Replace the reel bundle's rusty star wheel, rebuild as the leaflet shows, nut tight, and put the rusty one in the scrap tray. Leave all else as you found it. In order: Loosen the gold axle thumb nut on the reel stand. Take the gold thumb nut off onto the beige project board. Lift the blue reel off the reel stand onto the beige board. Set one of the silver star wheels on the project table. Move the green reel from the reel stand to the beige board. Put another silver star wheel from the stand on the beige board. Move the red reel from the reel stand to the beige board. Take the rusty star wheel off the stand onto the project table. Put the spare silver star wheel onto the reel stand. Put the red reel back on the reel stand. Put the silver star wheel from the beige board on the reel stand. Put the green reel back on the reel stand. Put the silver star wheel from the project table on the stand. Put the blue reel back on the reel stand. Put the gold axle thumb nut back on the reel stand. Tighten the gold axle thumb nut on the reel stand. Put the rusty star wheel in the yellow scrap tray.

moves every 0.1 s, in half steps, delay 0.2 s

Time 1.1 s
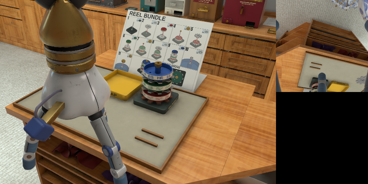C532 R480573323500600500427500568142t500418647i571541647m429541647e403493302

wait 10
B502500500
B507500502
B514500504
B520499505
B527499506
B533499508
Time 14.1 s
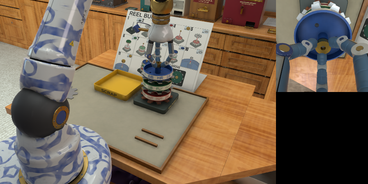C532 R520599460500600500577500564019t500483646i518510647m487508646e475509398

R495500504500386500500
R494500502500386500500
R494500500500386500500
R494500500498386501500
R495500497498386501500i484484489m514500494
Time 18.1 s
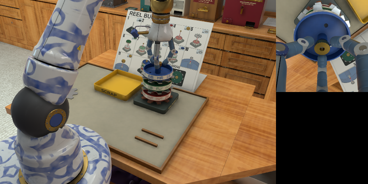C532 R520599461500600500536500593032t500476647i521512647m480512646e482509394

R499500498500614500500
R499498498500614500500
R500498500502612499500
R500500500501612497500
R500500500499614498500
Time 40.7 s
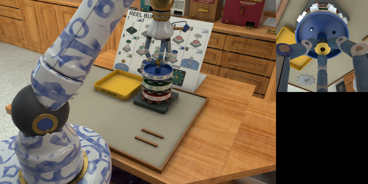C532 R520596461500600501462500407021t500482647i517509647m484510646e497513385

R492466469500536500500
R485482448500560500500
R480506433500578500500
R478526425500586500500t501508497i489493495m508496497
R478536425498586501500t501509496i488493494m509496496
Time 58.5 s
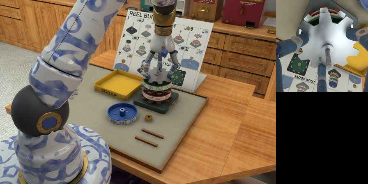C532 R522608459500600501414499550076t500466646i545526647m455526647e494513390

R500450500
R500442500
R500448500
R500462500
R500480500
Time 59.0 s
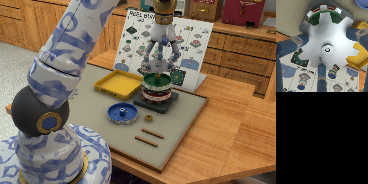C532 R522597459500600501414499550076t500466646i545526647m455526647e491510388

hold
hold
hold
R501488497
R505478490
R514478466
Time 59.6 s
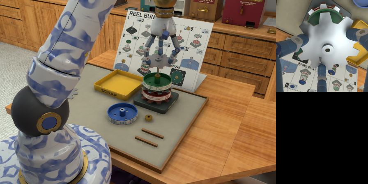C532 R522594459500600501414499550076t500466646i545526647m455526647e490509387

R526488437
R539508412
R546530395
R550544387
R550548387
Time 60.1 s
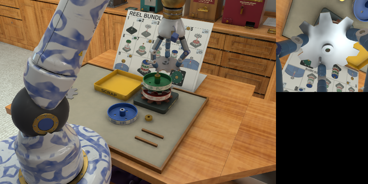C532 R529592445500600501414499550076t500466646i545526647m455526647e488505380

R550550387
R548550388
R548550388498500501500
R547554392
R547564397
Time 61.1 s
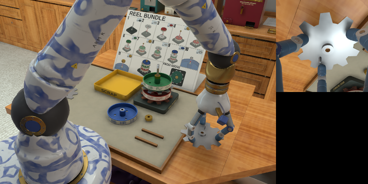C532 R553626391499600501414498550076t500466646i545526647m455526647e499508360

R499542503
R499526503t500511497i484491498m516491498
R500510500t500503499i489493499m511494499
R500500500t500487501i499499500m502499500
R500496500t500476500i505503500m495503500
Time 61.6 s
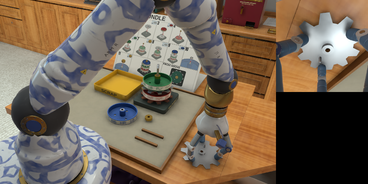C532 R554640389499600501414499550076t500466646i545526647m455526647e508515361

R500494500t500475500i506505500m494505500
R500492500i507506500m493506500
R501494502t500494500i503502500m497503500
R501496502t500499500m499501500
Rt500501500
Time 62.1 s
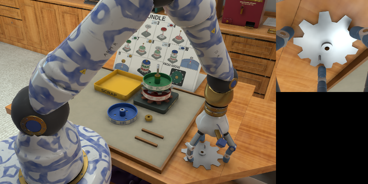C532 R554638389500600501414499550102t500441647i551530647m449530647e508515361

hold
hold
R499488498
R498474501t500496500i503501500m497501500
R497448503t500491500i508504500m492504500
R495426510500502500500t500489500i509505500m491505500
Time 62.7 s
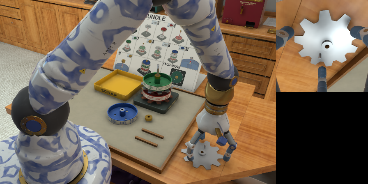C532 R554636390500600501414499550102t500441647i551530647m449530647e507514361

R484414535500506500500
R471414566501508502500
R459426593499510503500
R452442606498514501500
R446456614500514500500
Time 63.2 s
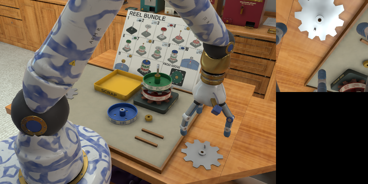C532 R549617399500600501416499554123t500430647i560534647m440535647e496506362

R445462616500514500500
R447464616501514502500
R447466616503514501500
R447466616502514499500
R446466614500514500500
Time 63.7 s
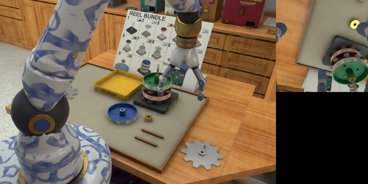C532 R535605429500600500424500565123t500430647i560535647m440535647e489504373

R449468609500514500500
R455474594502512499500
R468480569502508499500
R481486544
R490492522503502501500
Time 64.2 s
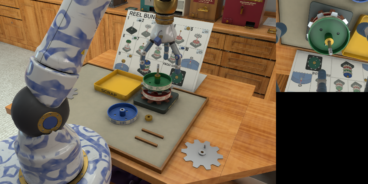C532 R522597457500600500432500573123t500430647i560535647m440535647e488508387

hold
R500500500500500500500
hold
hold
R502514499
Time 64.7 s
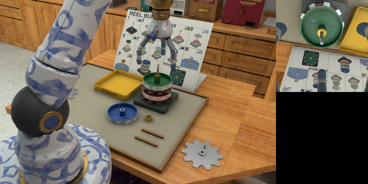C532 R520596461500600500433500574123t500430647i560535647m440535647e487509390

R502532499
R500558500e519514507
R500574500
R500570500
R498554501
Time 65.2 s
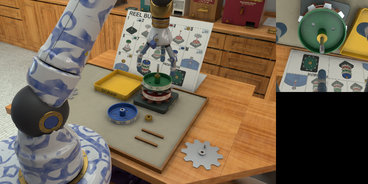C532 R520605461500600500433500574123t500430647i560535647m440535647e490511391

R497536499
R499522498t500504500i498499500m501499500
R500510500t500506500i496498500m503498500
R500504500
Ri496498500m503498500
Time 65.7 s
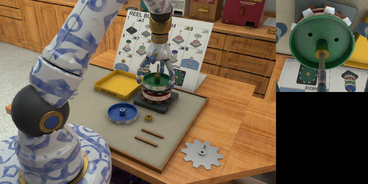C532 R520616461500600500433500574121t500432647i560534647m440535647e493515394

Ri496498500m504498500
Rt500501500i496498500
Rt500502500i496498500m504498500
Rt500503500i496498500m504498500
Rt500503500i496498500m504498500
Rt500503500i501500500m504498500
Rt500500501i498499500m501499500
Rt500503500i493496500m506496500
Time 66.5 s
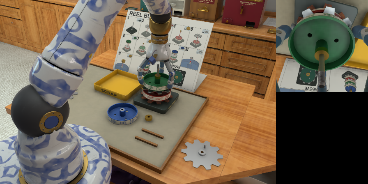C532 R520616461500600500433500574106t500438647i553530647m447531647e493515394

Rt500507500i487493500m510494500
Rt500509500i487492500m512493500
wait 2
R500498500
R500492500
R500478500
R502462499
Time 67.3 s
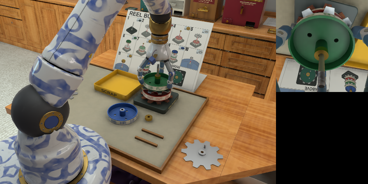C532 R520616461500600500433500574104t500439647i552530646m449529647e493515394

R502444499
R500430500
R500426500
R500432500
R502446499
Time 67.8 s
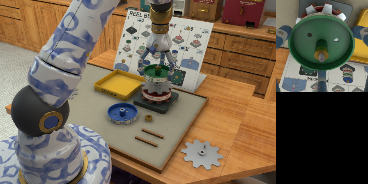C532 R520605461500600501433500574104t500439647i552530646m449529647e490512391

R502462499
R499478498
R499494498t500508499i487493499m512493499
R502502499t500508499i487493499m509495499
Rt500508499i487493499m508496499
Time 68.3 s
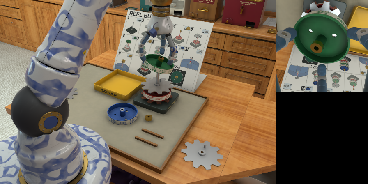C532 R520593461500600501433500574088t500446647i546526647m457525647e487509389

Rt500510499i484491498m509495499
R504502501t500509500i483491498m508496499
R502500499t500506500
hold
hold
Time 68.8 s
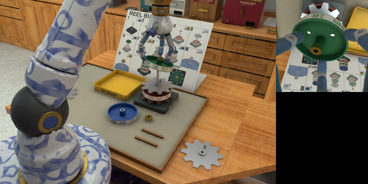C532 R519593461500600500433499574067t500459646i543524647m469518645e487509389

hold
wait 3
R507496502t500498500i488494498m498501500
R507490502t500487502i499500501m487507503
R504488501t500474502i514509501m473515503
R502492499t500473500i522513500m470517501
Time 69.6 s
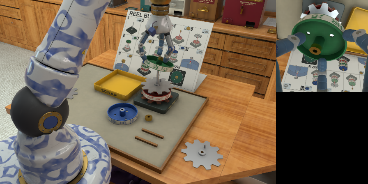C532 R519592461500600500433500574063t500461646i541523647m472517645e487509389

Rt500480499
R500498500
hold
hold
hold
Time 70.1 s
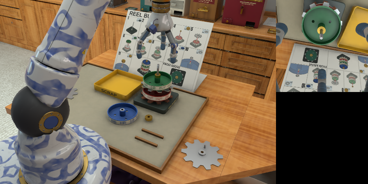C532 R520590461500600500433500574122t500430647i560534647m441534647e487508389

R500510500
R503520501
R503528501
R503528501
R502516499
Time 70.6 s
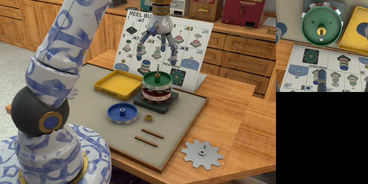C532 R520593461500600500433500574123t500430647i560535647m440535647e487509389

hold
hold
R500500500
R500502500
R500514500
R499530498
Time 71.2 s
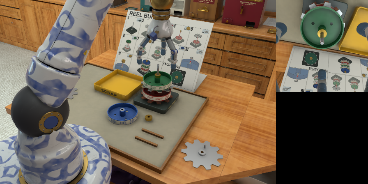C532 R520596461500600500433500574123t500430647i560535647m440535647e488510390

R499554498
R498572501
R498568501
R498552501
R499532498
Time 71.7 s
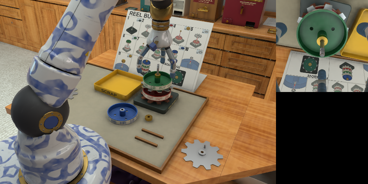C532 R520607461500600500433500574123t500430647i560535647m440535647e491512392

R502520499t500504500i498499500m503499500
R502510499t500506500i496498500m504497500
R500504500m504497500
Ri496498500m504497500
Ri496498500m505498500
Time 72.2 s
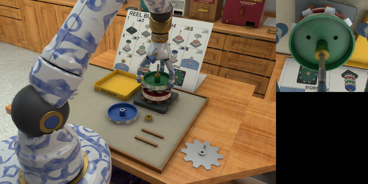C532 R520615461500600500433500574118t500433647i559534647m442534647e493515394

Rt500501500i496498500m505498500
Rt500502500i496498500m505498500
Rt500503500i496497500m501500500
Rt500504500i496497500
Rt500504500i500500501
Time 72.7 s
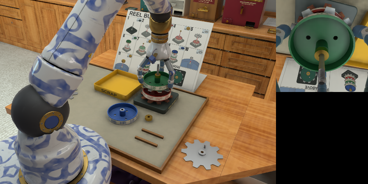C532 R520616461500600500433500574108t500437647i553531647m447531646e493515394

Rt500501500i497499500m503498500
Rt500504500i492496500m509494500
Rt500507500i487492500m513492500
Rt500509500i487492500m514492500
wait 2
R500496500499500503500
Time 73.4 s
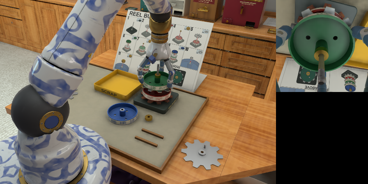C532 R520616461500600500433500574104t500439647i551530647m448530646e493515394

R500494500495500504500
R501492502492500502500
R501490502492500502500
R500480500
R500466500
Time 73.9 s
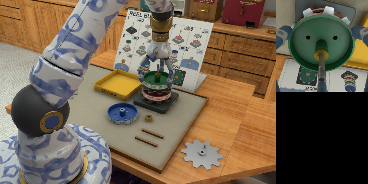C532 R520615461498600497433501574104t500439647i551529647m448530646e493516395

R500448500
R500436500
R500432500
R500438500
R500450500
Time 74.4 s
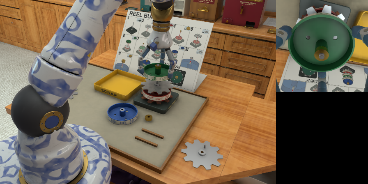C532 R520604461497600496433502574104t500439647i552529647m448530646e491513394

R500466500
R500482500
hold
R500498500
hold
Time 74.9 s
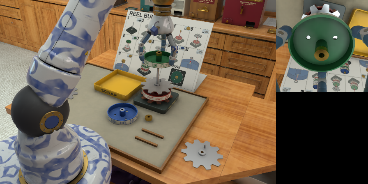C532 R520593461497600496433502574104t500439647i552529647m448530646e489511392

R499496498
R499488498
R498478494
R496472480
R494474462
R490494438
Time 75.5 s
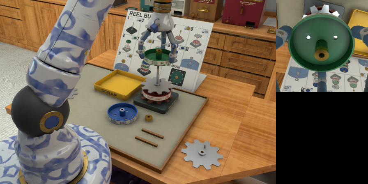C532 R520590460497600496433502574104t500439647i552529647m448530646e488510391

R487518420
R484536411
R483546409
R483552409i487494500
R486556410
